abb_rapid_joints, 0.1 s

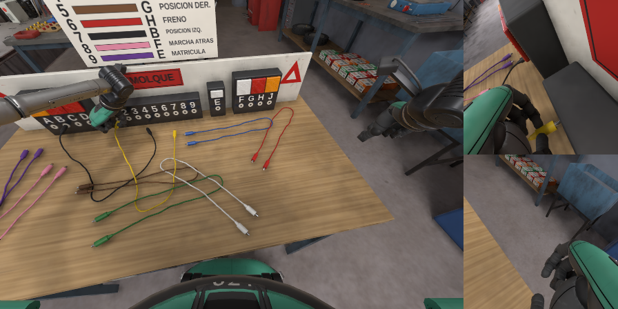R joints 92 92 -85 135 -129 80 -78, 440 -351 140, 20 17 -97, 64 -77 0, 13, tips 17 27 106, 17 67 107, 6 43 74, -10 40 66, -21 39 60. L joints 90 50 -97 77 -126 95 -47, 574 417 34, 15 4 -99, 18 -98 -1, 1, tips 18 -35 106, 19 -56 108, 6 -45 63, -10 -43 56, -22 -41 51. Torso joints 256. Base. Head 0 46. Camera 128 0 451, 61 0 -79, 0 -100 0
T_ROB_R: MoveAbsJ [91.6,91.9,-85.3,134.8,-128.5,79.7,-78.3], vmax, fine, tool0;
T_ROB_R: g_MoveTo 12.6;
T_ROB_R: Set_thumb [17.5,27.3,106.2];
T_ROB_R: Set_index [17.4,66.7,107.4];
T_ROB_R: Set_middle [6.2,43.0,74.3];
T_ROB_R: Set_ring [-10.2,40.1,65.9];
T_ROB_R: Set_little [-21.1,38.7,59.7];
T_ROB_L: MoveAbsJ [89.9,49.9,-97.3,76.9,-125.5,95.3,-47.1], vmax, fine, tool0;
T_ROB_L: g_MoveTo 0.8;
T_ROB_L: Set_thumb [17.9,-35.0,106.2];
T_ROB_L: Set_index [18.8,-56.2,108.2];
T_ROB_L: Set_middle [6.5,-45.3,62.5];
T_ROB_L: Set_ring [-9.9,-42.6,55.8];
T_ROB_L: Set_little [-21.7,-41.5,51.0];
Set_torso [255.5];
Set_base [0.0,0.0,0.0];
Set_head [0.0,45.8];

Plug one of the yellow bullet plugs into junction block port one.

T_ROB_R: g_MoveTo 12.5;
T_ROB_R: Set_thumb [17.6,27.4,106.2];
T_ROB_R: Set_index [17.4,66.8,107.5];
T_ROB_R: Set_middle [6.2,43.1,74.3];
T_ROB_R: Set_ring [-10.4,40.6,66.2];
T_ROB_R: Set_little [-20.7,38.8,59.6];
T_ROB_L: MoveAbsJ [89.9,48.9,-97.2,74.9,-125.7,94.7,-47.8], vmax, fine, tool0;
T_ROB_L: g_MoveTo 0.0;
T_ROB_L: Set_thumb [18.9,-48.0,99.3];
T_ROB_L: Set_index [21.7,-41.3,98.2];
T_ROB_L: Set_middle [6.5,-45.4,62.6];
T_ROB_L: Set_ring [-10.0,-42.8,55.7];
T_ROB_L: Set_little [-21.3,-41.5,50.9];
